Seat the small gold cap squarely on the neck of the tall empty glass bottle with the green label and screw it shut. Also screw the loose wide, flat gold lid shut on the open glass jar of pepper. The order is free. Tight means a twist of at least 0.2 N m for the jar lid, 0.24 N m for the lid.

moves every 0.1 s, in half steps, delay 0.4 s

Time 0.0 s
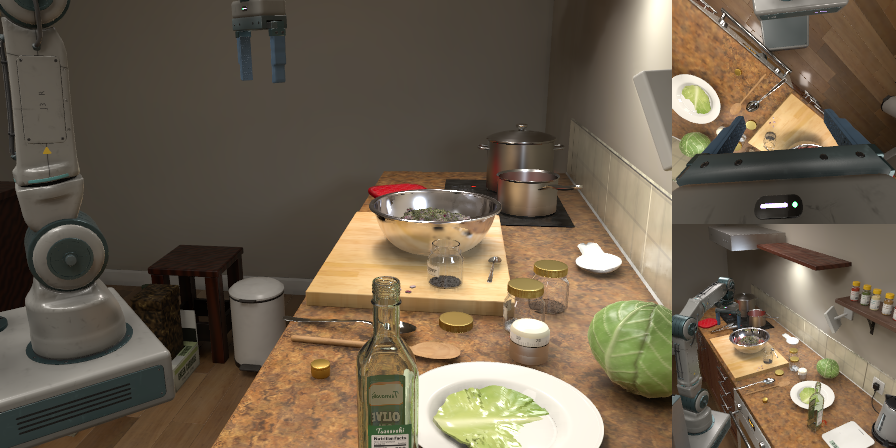C517 R468519524500600500445500584110e392484485

hold
R509510500500496500500
R520524499500492500497
R537544498500484500500
R552562497500478500497
R563574496500472500500
R569584495500470500500
R573588495500468500500
R573588495499468498495
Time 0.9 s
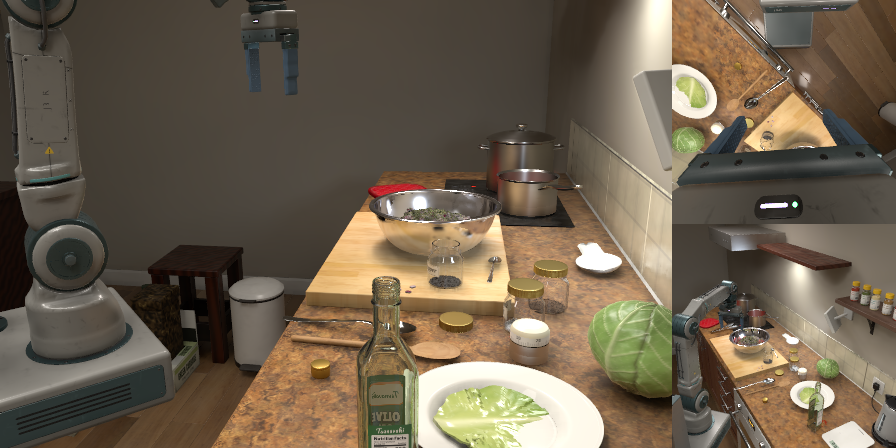C517 R474526524500600500438500579104e394484486

R574586497501468497500
R573586495502468499500
R573588495500468500500
R575588494499468498495
R574588497499468498500
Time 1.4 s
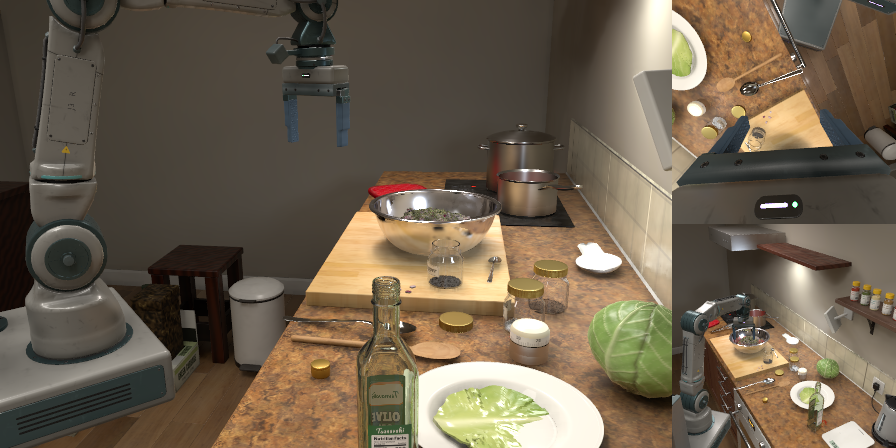C517 R493549522499600500418500558099e408486492

R574586497499468498497
R574588497500468500500
R573588495502468499500
R573588495501468497500
R573586495501468497495
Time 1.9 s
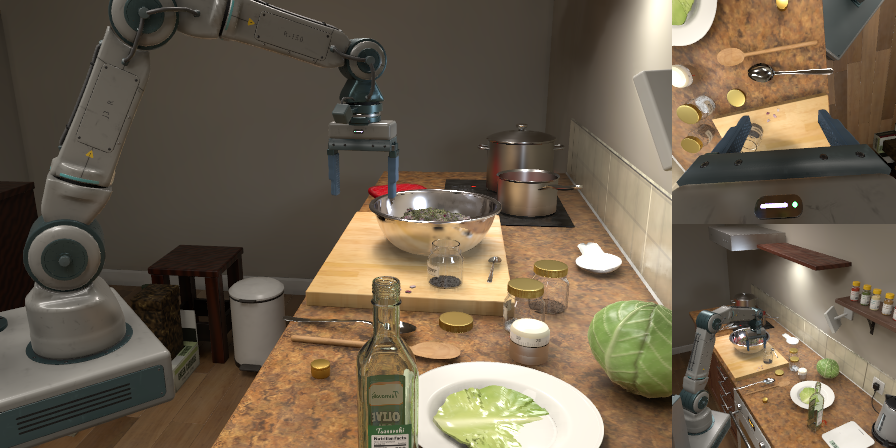C517 R511571521499600500406499534094e428493498

R574586497499466498500
R574586497500466500500
R570582497500470500500
R561572497501474497500
R547556497501480497500
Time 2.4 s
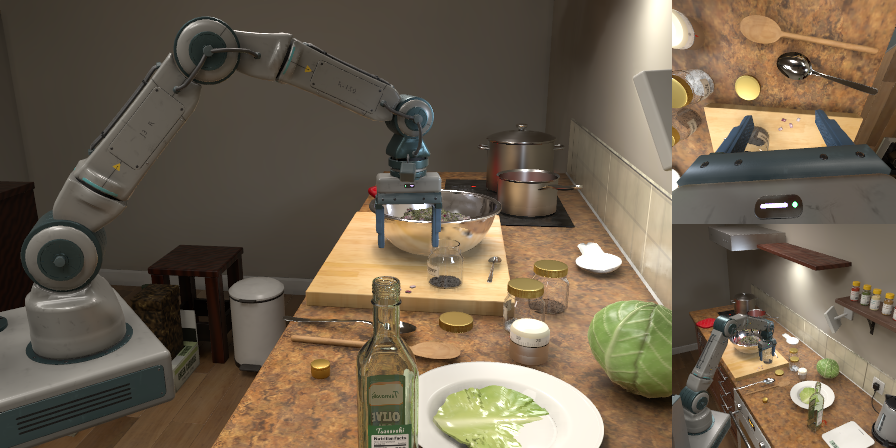C517 R530595520500600500400500504086e450506500

R535538498499486498497
R521522501500492500500
R507508501
hold
hold
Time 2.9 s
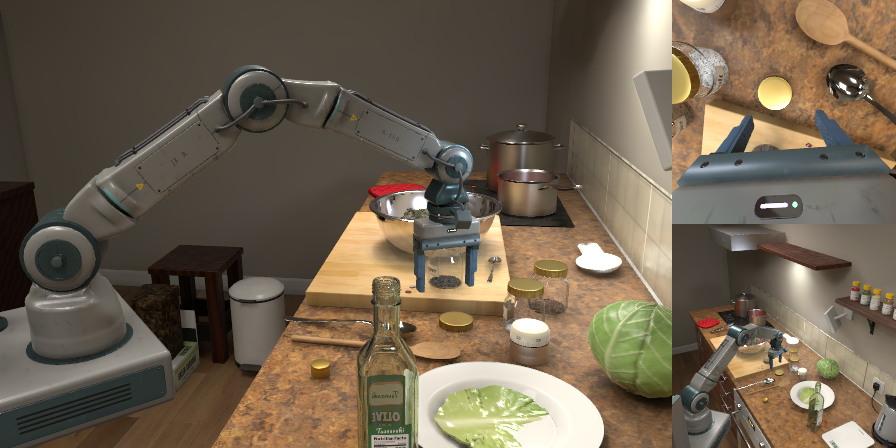C517 R548616518500600500403500476086e467524500

hold
hold
R503514492
R507532483
R510548479
R511552481
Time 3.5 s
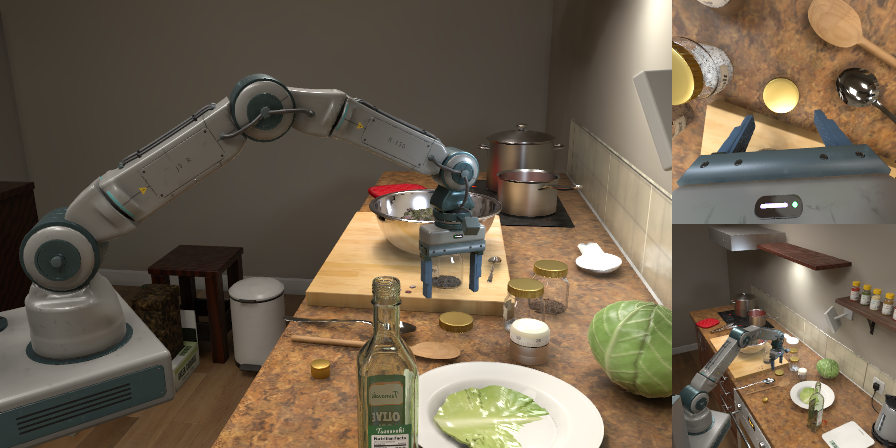C517 R550618519500600500403500474083e470528500

R505546488
R502536495
R500518500
hold
R500500500
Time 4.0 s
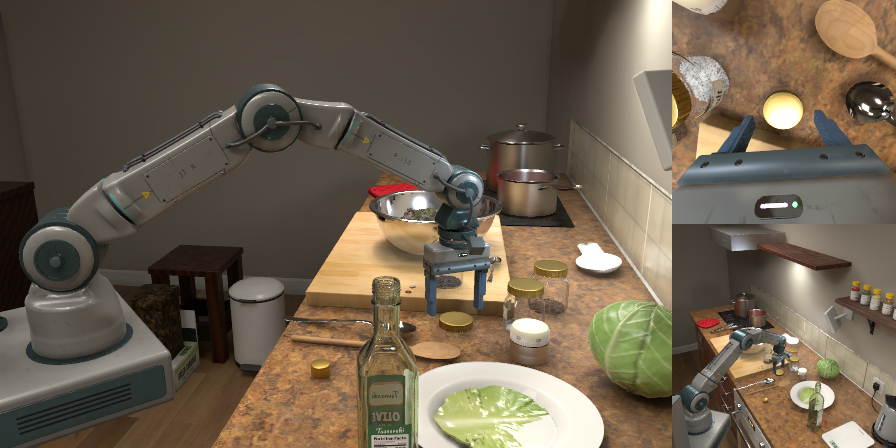C517 R552627515499600500403500474083e473533498

R500500500499500498460
R500500500499500498460
R500500500500500500460
R500500500500500500490
R500500500500500500490
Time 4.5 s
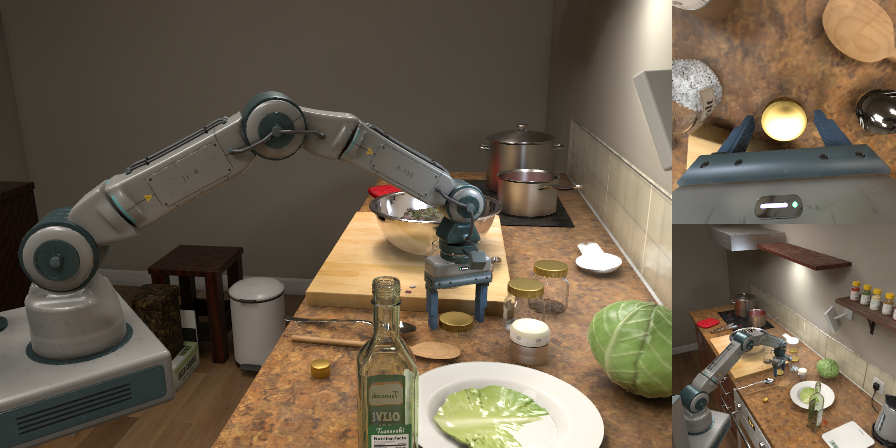C517 R552632514500600500403500474083e474535498

R498500501500500500490
hold
hold
hold
hold
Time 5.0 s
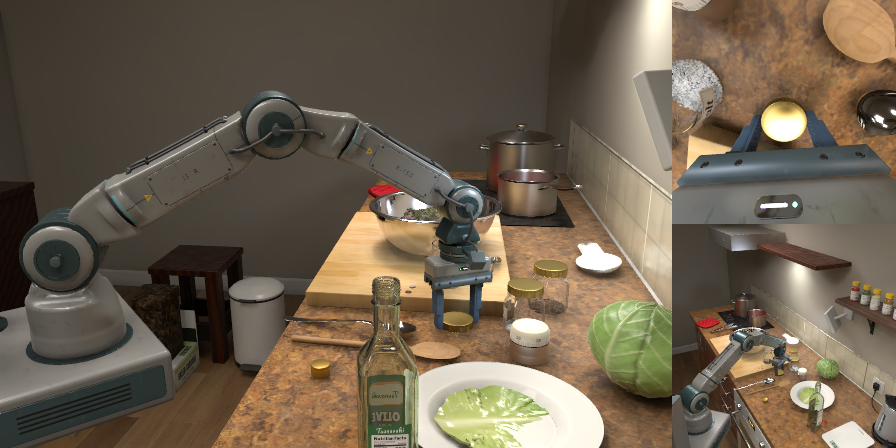C517 R552632514500600500403500474060e474535498

R500480500
R502458499500498500500
R502434495500488500500
R502418490500478500500
R506404486499466498500
R505396488498456496500
R497396508498446496500
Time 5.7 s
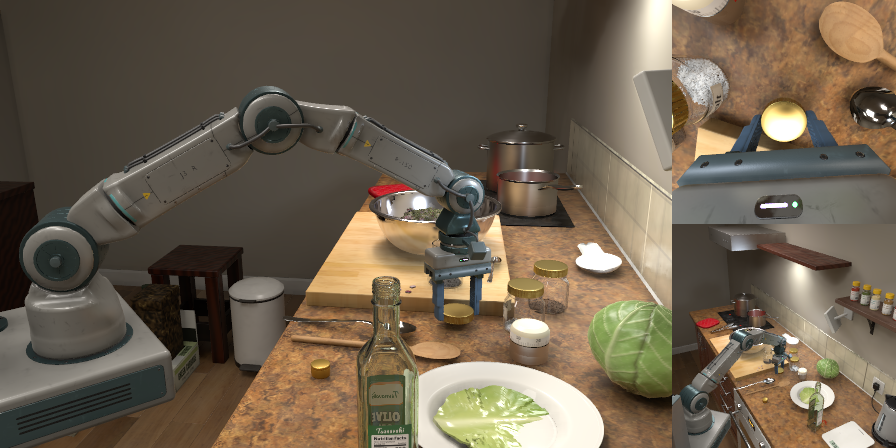C517 R552628514500600500403500474060e473533498

R487406533498438496500
R476438565496438497500
R467470592496444497500
R464492603496450497500
R462498603496454497500
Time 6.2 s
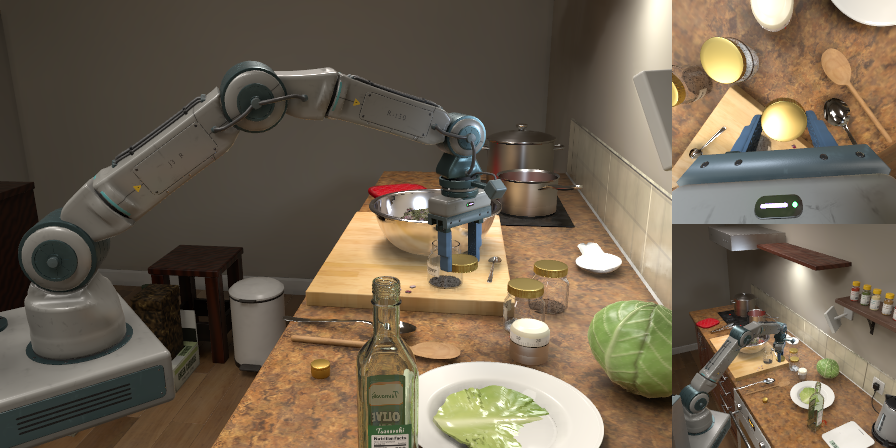C517 R553600513503600500422502438060e467523494

R465500593497460499500
R472500579497466499500
R479500557499474498500
R485500538500482500500
R492500520500490500500
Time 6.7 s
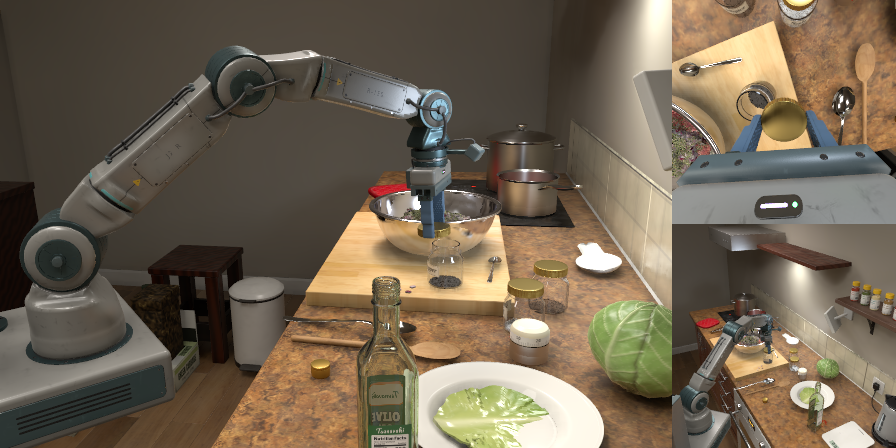C517 R545593535506600499457501410060e462518502

hold
hold
hold
hold
R518506496499500498500
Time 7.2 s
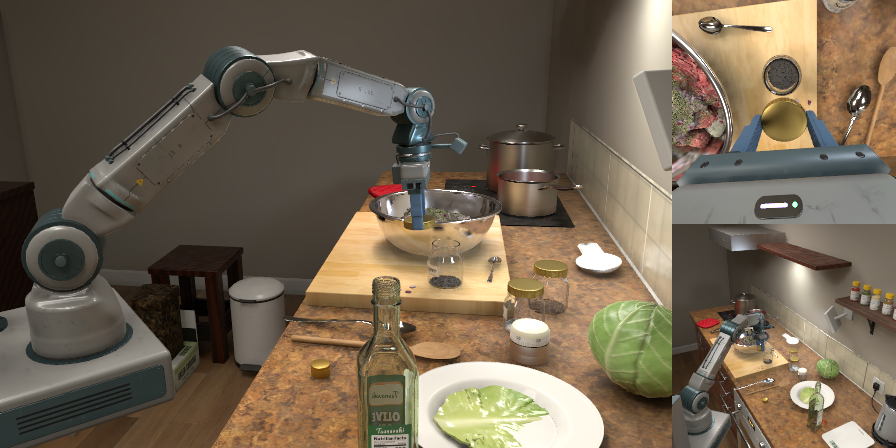C517 R540594550507600499478500402060e460518507

R538514490498500496500
R552522488499500494500
R554526487499500494500
R539526490
R524526495
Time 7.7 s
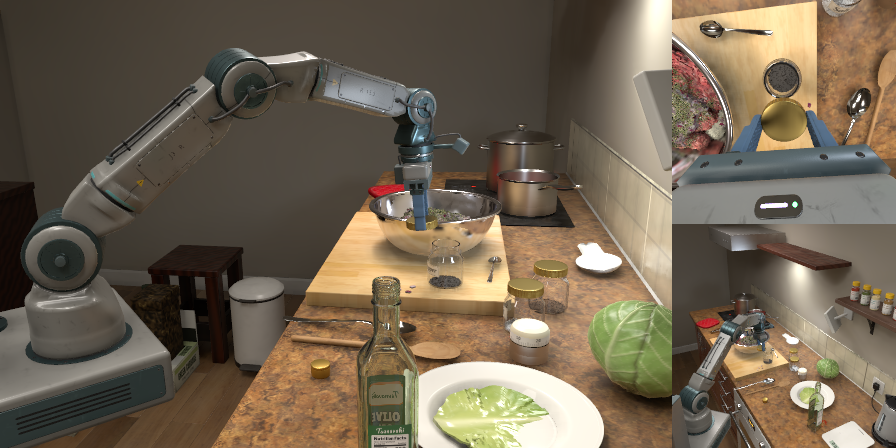C517 R542594549508600498478500402060e461519507

R510518497499500498500
R502510499
R502504499
R506504499
R504506500503502505500
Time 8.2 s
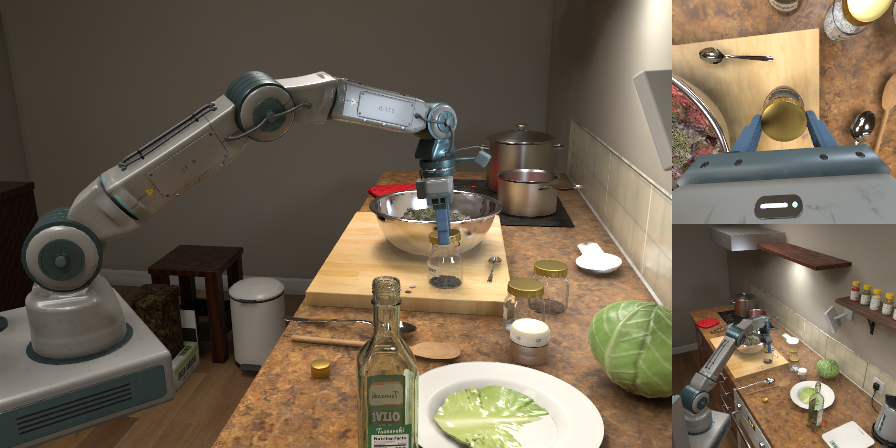C517 R552601546511599498478500402060e468529509

R502508499503502510500
R500508500503500514500
R498504501503498516500
R498502501503500510500
hold
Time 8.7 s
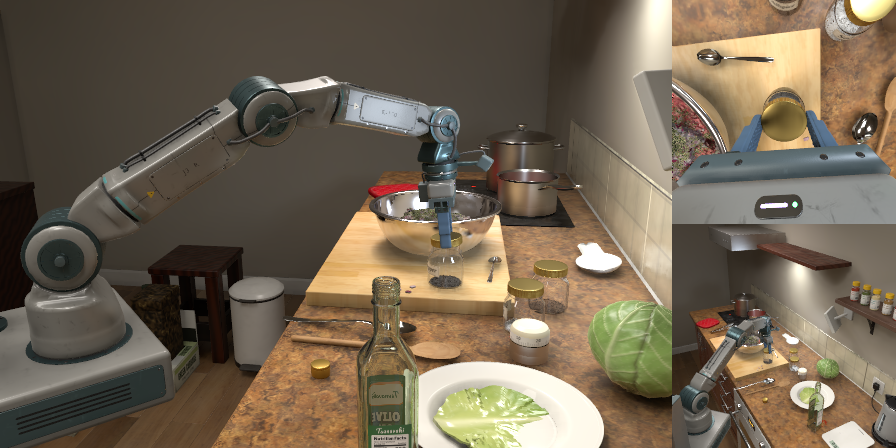C517 R553603546509600498477500403060e469531509

hold
hold
R500504500
R498508501
R498508501
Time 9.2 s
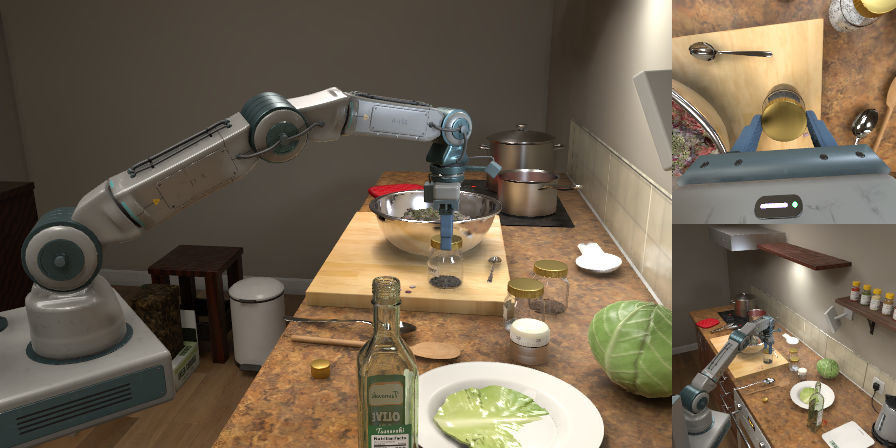C517 R553603546500600500478500403060e473537509

R500506500500504500500
R500506500500522500500
R502508499500544500500
R502510499500566500500
R502512499500582500500
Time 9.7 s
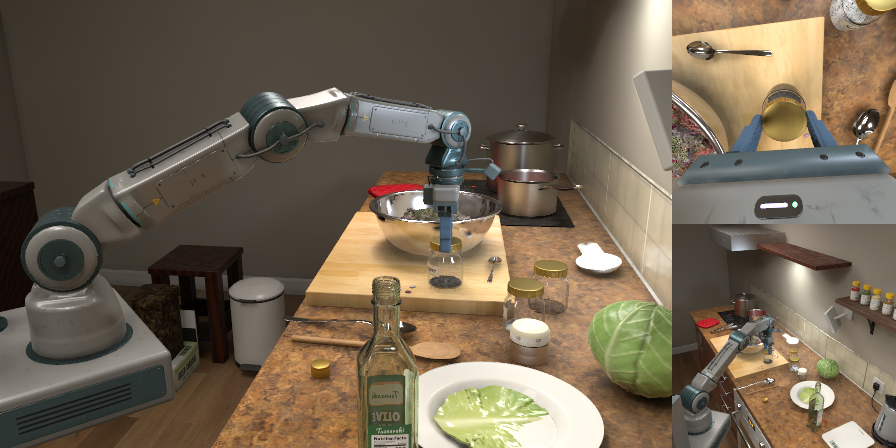C517 R553605546500600500477500403060e473537509

R502514499500594500500
R503514501501602502500
R503514501501604502500
R502516499500604500500
R502516499500604500500
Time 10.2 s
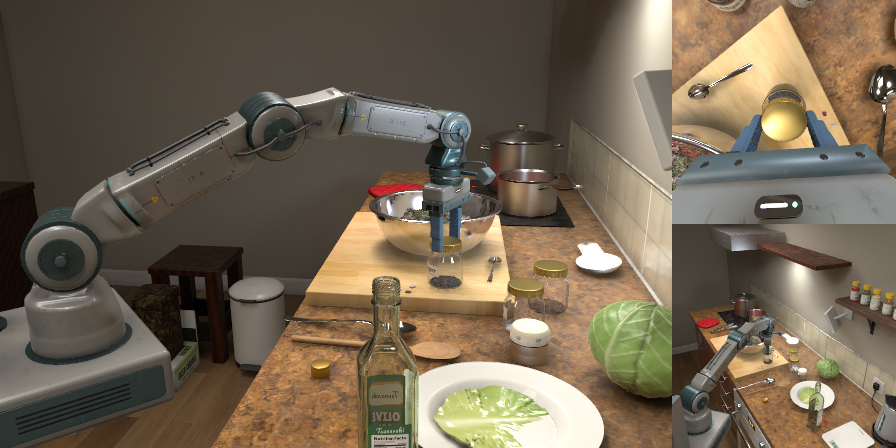C517 R552605546501600500437501422060e472537511

R502516499500604500500
R502516499500604500500
R502516499500604500500
R504516498500604500500
R504516498500604500500
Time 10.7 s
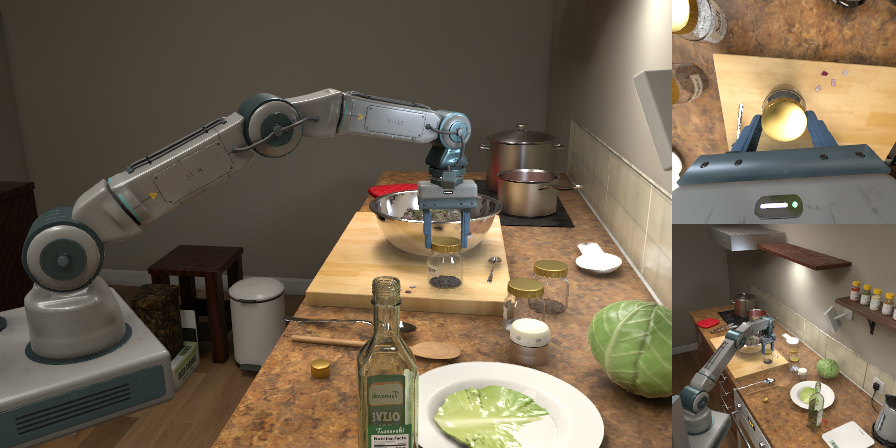C517 R552605547500600500401500514060e471537514

R504516498500604500500
R504516498500604500500
R504516498500604500500
R504518498500604500500
R504518498500604500500
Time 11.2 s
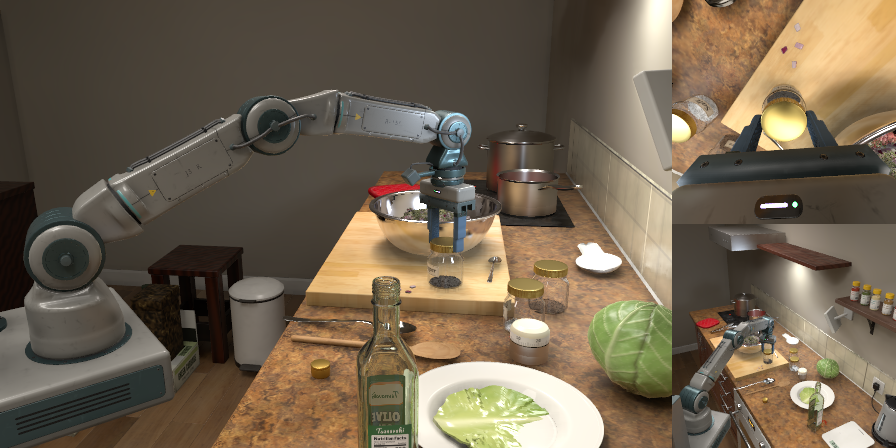C517 R552605547500600500454500589060e470538517

R504520498500604500500
R504520498500604500500
R504520498500602500500
R505520497500596500500
R505520497500586500500
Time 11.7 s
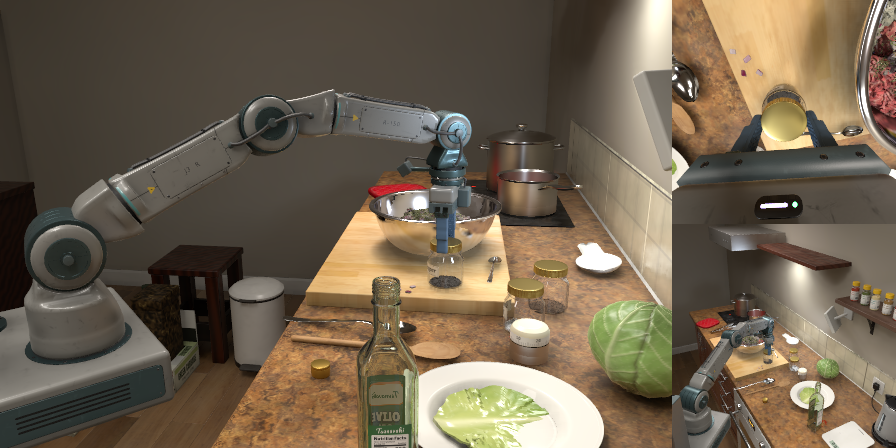C517 R552605547500600500537500593060e469538521

R505520496500574500500
R505520496500564500500
R503520496500556500500
R502520499500548500500
R502520499498538501500
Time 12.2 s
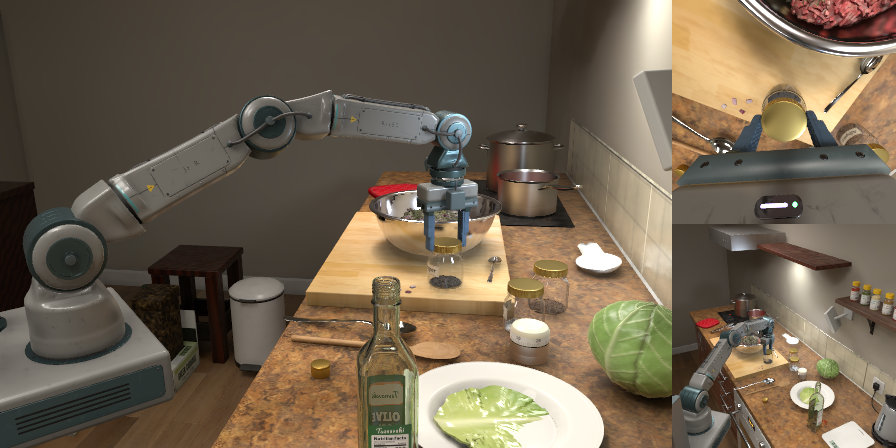C517 R552605547499600500597500524060e468540523

R503520501500530500500
R503520501500518500500
hold
hold
R503524501
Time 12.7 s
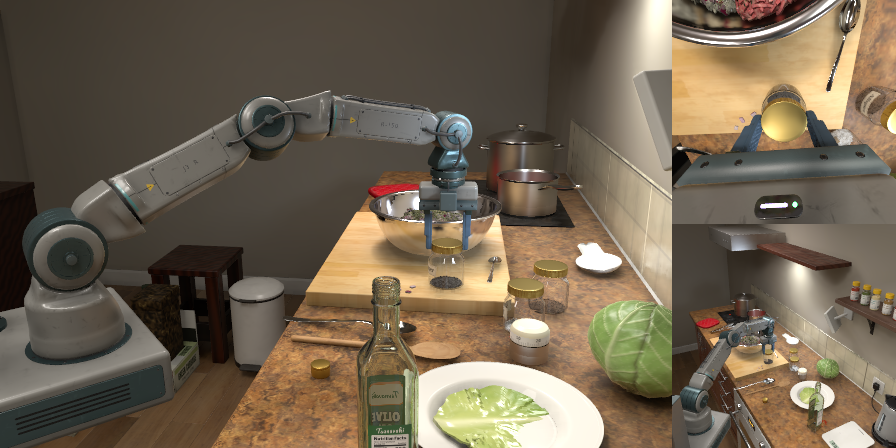C517 R553605546500600500599500484060e468540524

R504528503498506501500
R504530503499516503500
R504530503501526502500
R504528503501520502500
hold
hold
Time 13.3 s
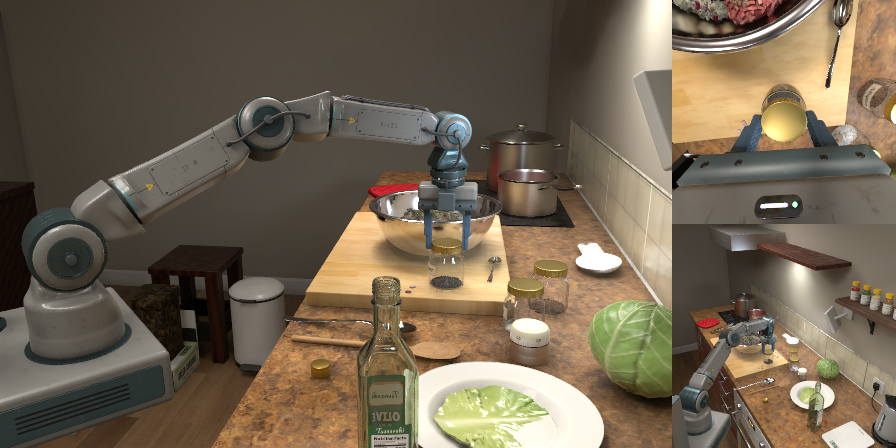C517 R553606546500600500597500475060e468540525

R503520501
R503512501500502500500
R500506500
R500504500500502500528
R500502500
hold
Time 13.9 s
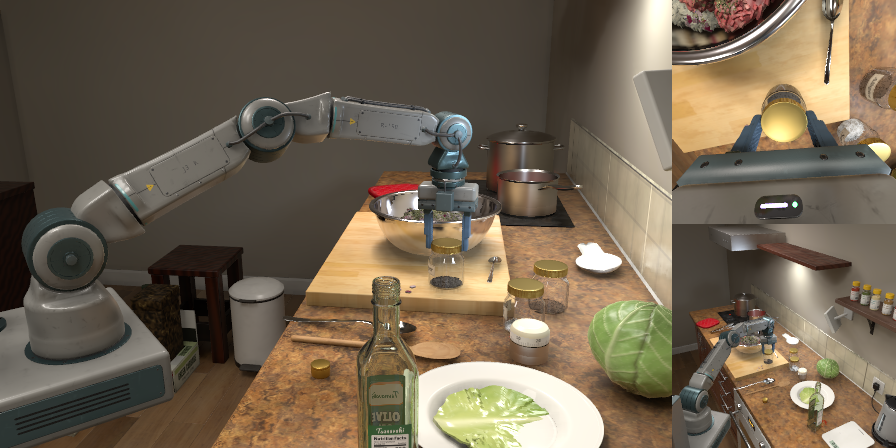C517 R553606546500600500594500465060e468541525

hold
R500500500
hold
hold
R500480500
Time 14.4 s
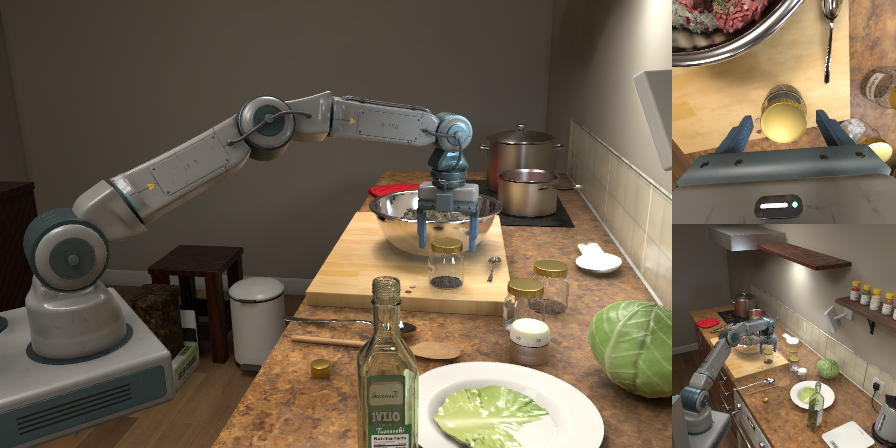C517 R553606547500600500593500464088e467540525

R496460497500494500497
R481454480500472500500
R464462460500446500500e459428493
R448478443500420500497
R437494435500404500494
R433500428498396501500
R433500426498394501497
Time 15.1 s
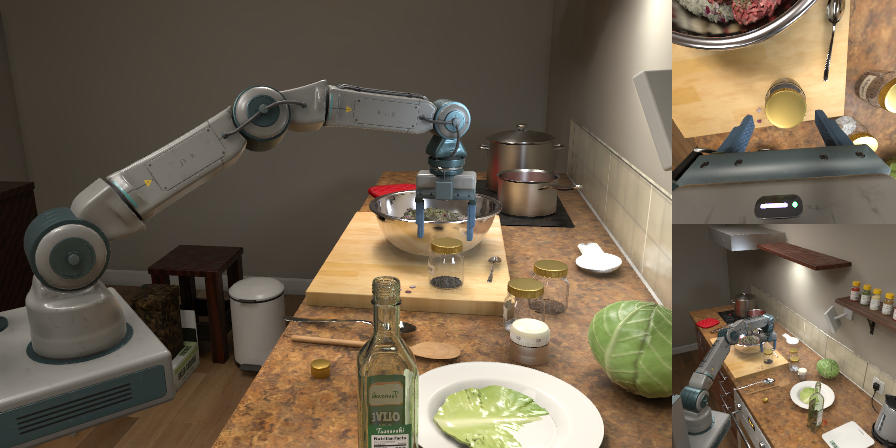C517 R550599544500600500598500478085e465536524

R433500428498396501500
R434500430500396500496
R434500430500396500500
R434500430498396501497
R434502430498396501500
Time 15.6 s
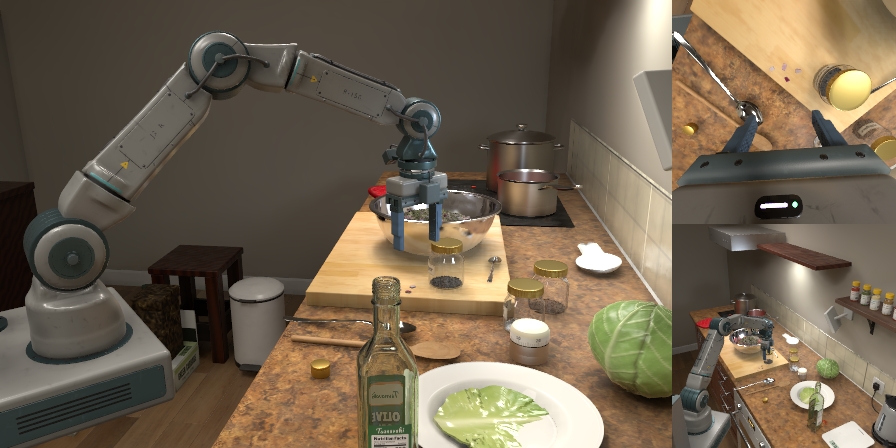C517 R535597528500600500583500555076e451513516

R437506431498396501496
R438514432498396501500
R440524436498396501497
R443536439498394501500
R446544440498394501497
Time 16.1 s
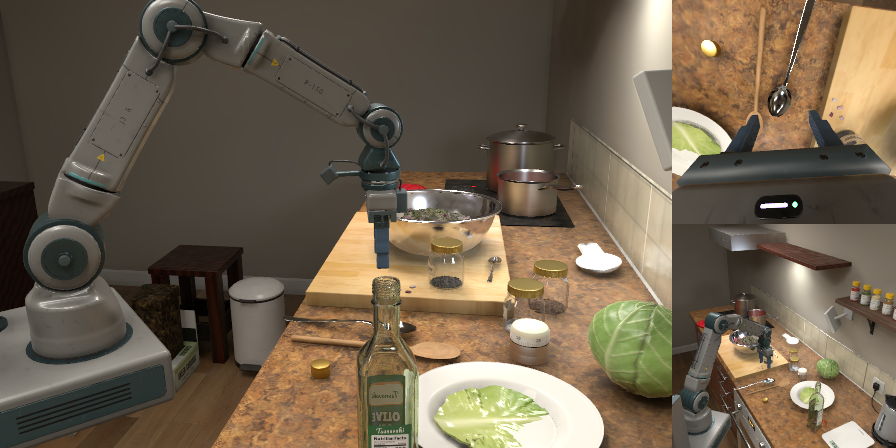C517 R516597507501600500492500600065e439498500

R448552443499396503500
R448556445498398501497
R456552451500406500500
R461544457500418500500
R471534468500440500500
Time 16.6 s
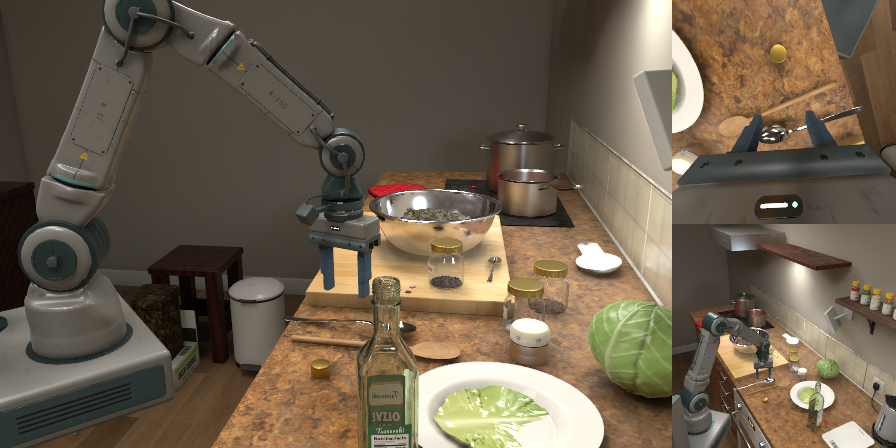C517 R500606490500600500413500550059e430493488

R479524479500458500500
R488512490498478501500
hold
hold
hold
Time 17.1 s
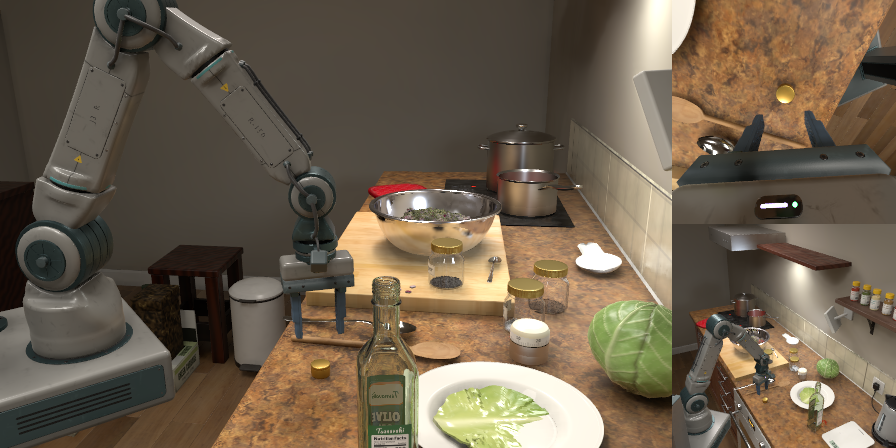C517 R490617479500600500402501483056e431493480

R503514487
R507528479
R509542478
R507548483
R503544492
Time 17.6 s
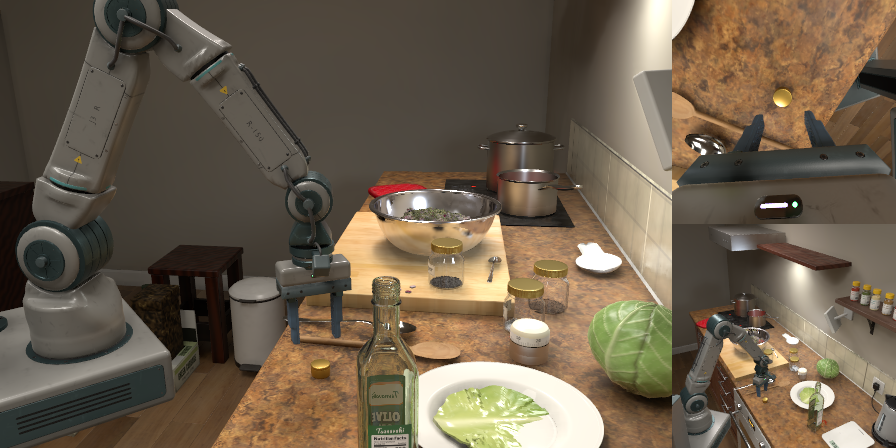C517 R489619478500600500404500473056e431493479

R501534497
R500518500
R500506500
hold
R499500498500500500460
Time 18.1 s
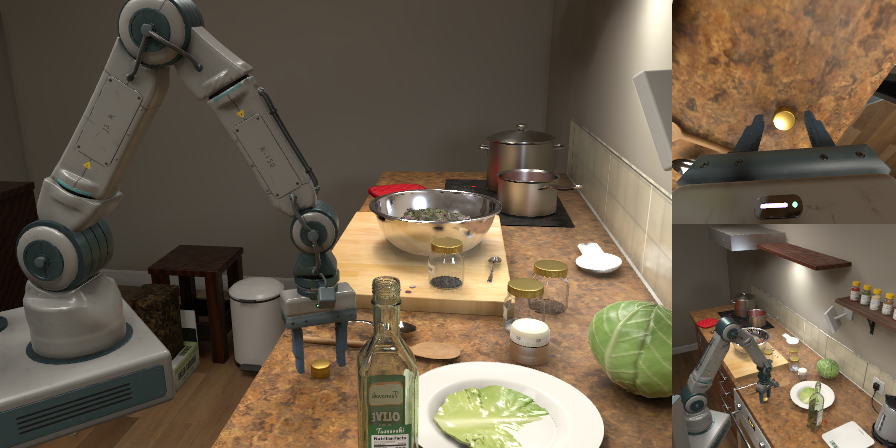C517 R491630473500600500404500473056e440498476

R500500500500500500460
R500500500500500500460
R500500500500500500490
R500500500500500500490
R500500500500500500490
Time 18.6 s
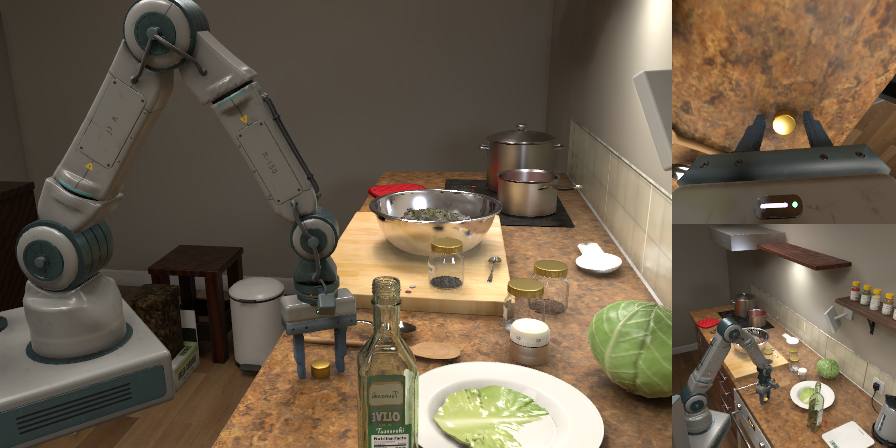C517 R491632473500600500404500473052e442499476

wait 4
R500478500
R502452495
R506432472
R512424447497498499500
R518418429
R522414418496498500500
R522414413495498498500
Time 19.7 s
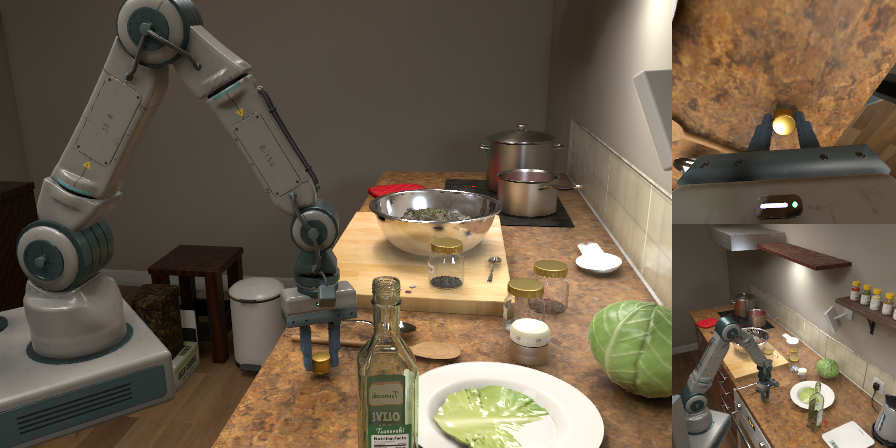C517 R491627473500600500404500473031e438497476

R521416412495498498500
R521416412
R523416411496498500500
R523416411495498498500
R522414413495498498500
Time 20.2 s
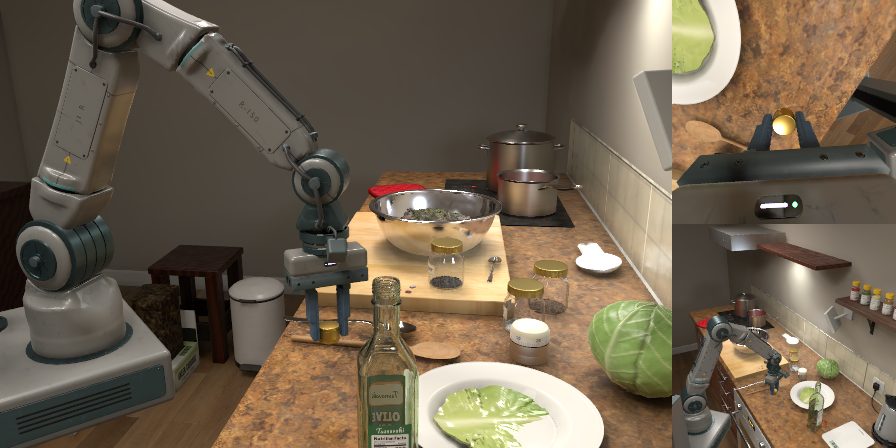C517 R495605454501600497404500472031e427492472

R521414412495498498500
R523416411
R524416413496498500500
R522416413495498498500
R520422419495500498500
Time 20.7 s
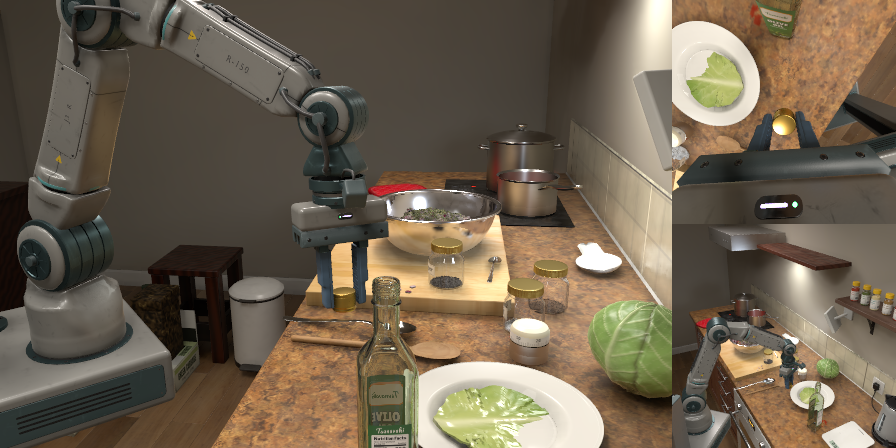C517 R500584432503600493405500470031e424491468

R517432429495500498500
R515450448
R510466466
R505484482
hold
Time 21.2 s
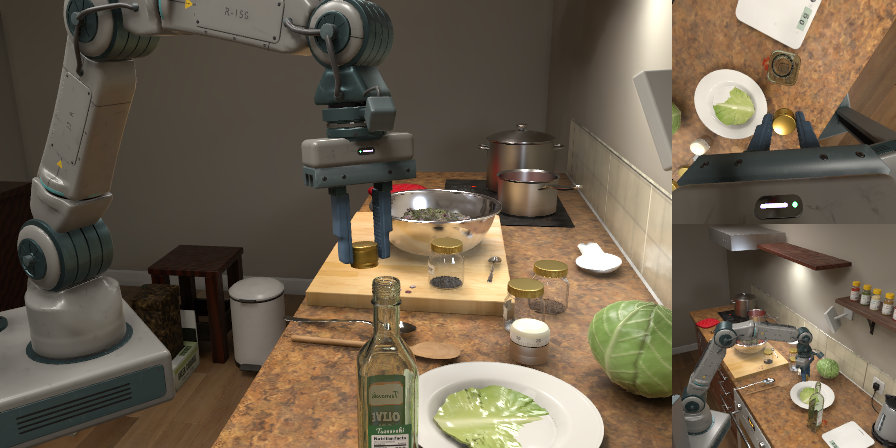C517 R506559407504599489405500469031e429495460

R500500500
hold
R501502497497500499500
R505516484492500497500
R508528471487500495500
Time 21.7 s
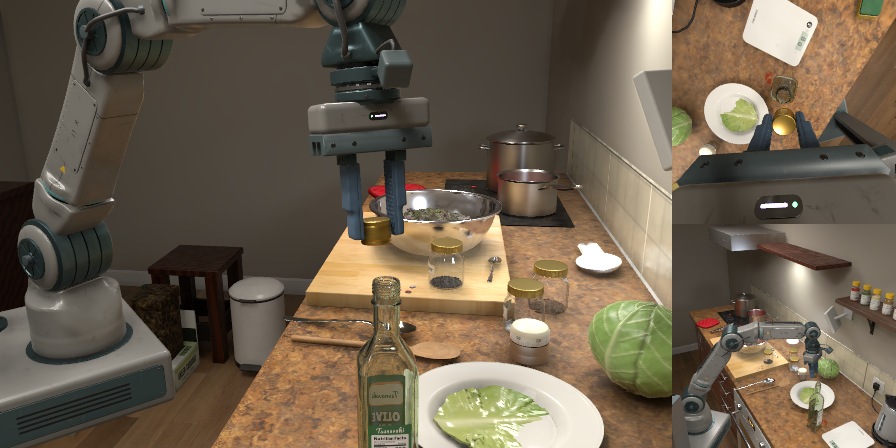C517 R508551398504599488405500468031e433499455

R508536471489500496500
R506534481492500497500
R503524492
R501512497
R501504497
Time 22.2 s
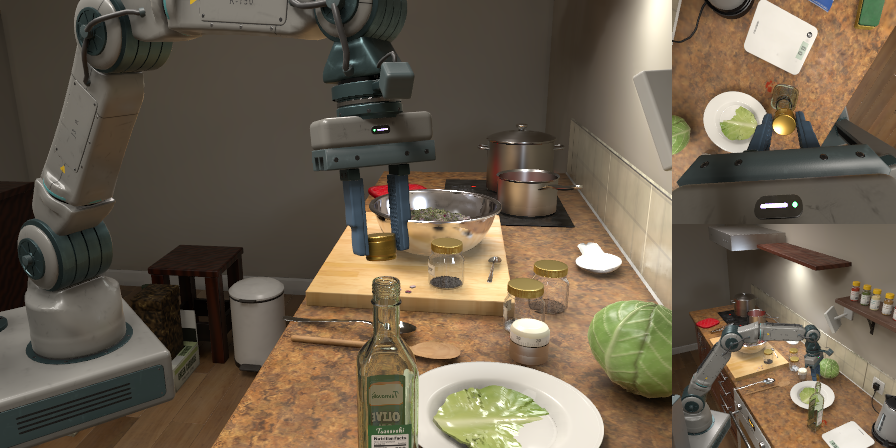C517 R510555394506598481405500468031e433499456

R502504495503498501500
R503504496511498504500
R502508499521500507500
R500508500527502509500
R498508501527500509500
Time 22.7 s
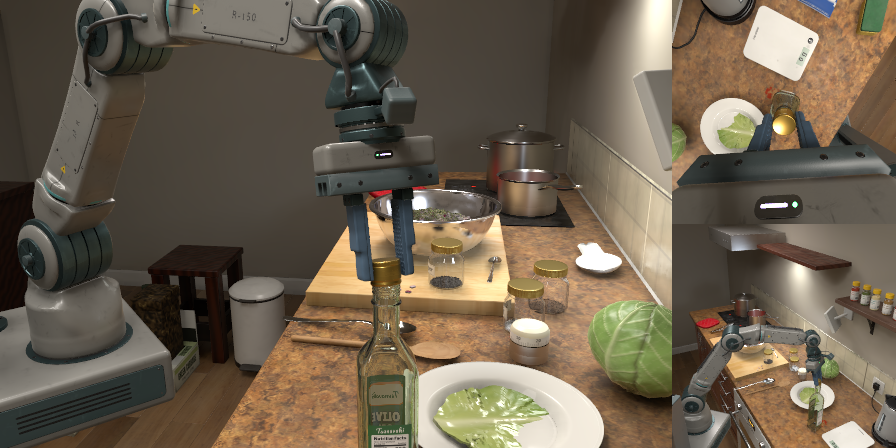C517 R510560392507598479405500468031e434499455

R498504501519500506500
hold
hold
hold
R500506500
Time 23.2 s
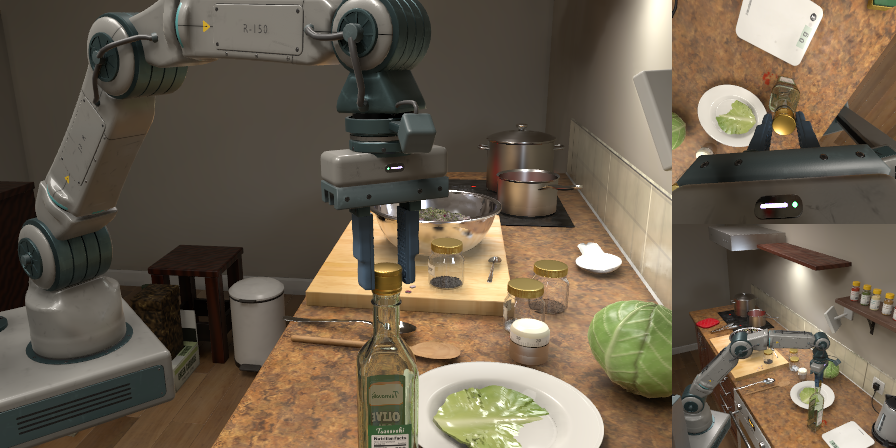C517 R510561392501600499405500468031e439506447

R501512502
R501512502
R501508502500504500500
R500508500500522500500
R500510500500544500500
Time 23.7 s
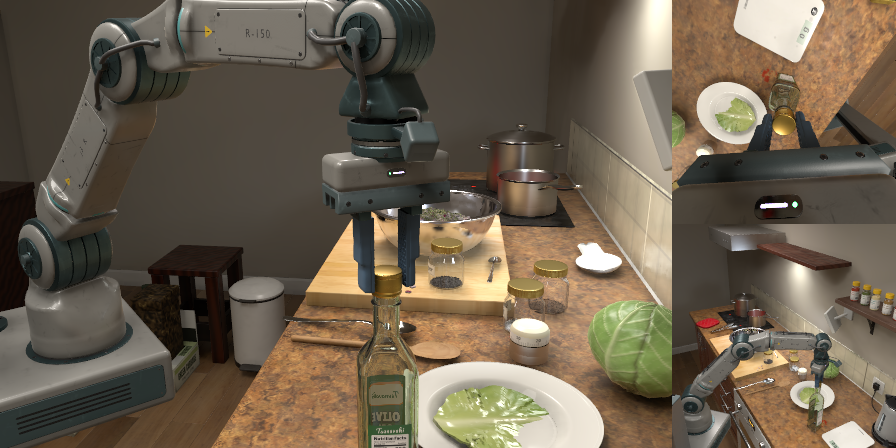C517 R510562392500600500405500468031e440508445

R502512499500566500500
R502514499501582502500
R502516499501594502500
R504518498500602500500
R504520498500604500500
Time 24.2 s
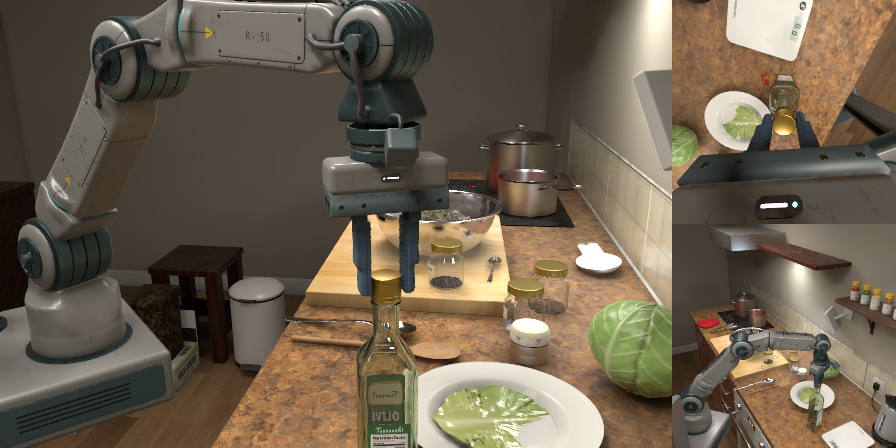C517 R510563392500600500401500490031e441507446

R504522498501604502500
R505524497503604501500
R505524497500604500500
R504524498500604500500
R504524498501602502500
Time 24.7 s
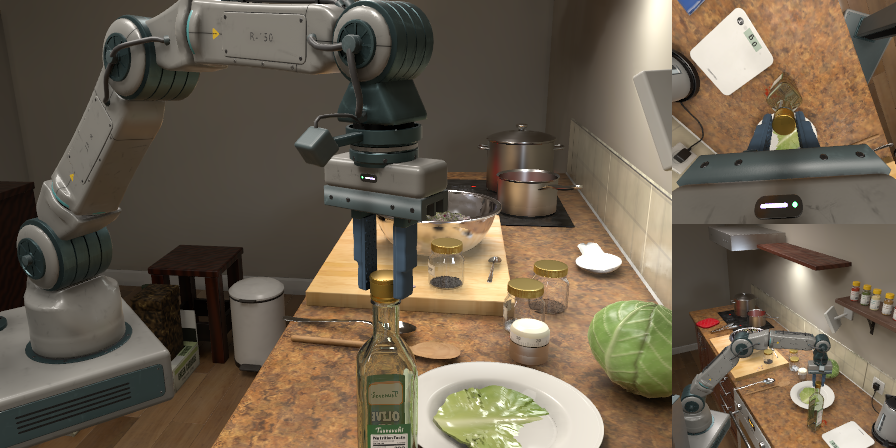C517 R510563392500600500423500564031e443508449

R503524496501602502500
R505524496501604502500
R504524498500604500500
R504524498500604500500
R504526498501604502500
